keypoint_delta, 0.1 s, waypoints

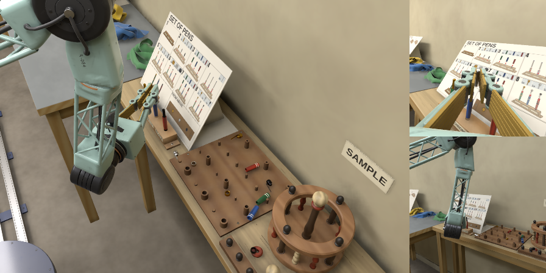R -170 715 910, 35 -5 94, 94 -3 -35, 8. Camera 869, 0 71 71, 100 0 0

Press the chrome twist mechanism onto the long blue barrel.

R495519506506483495491485501
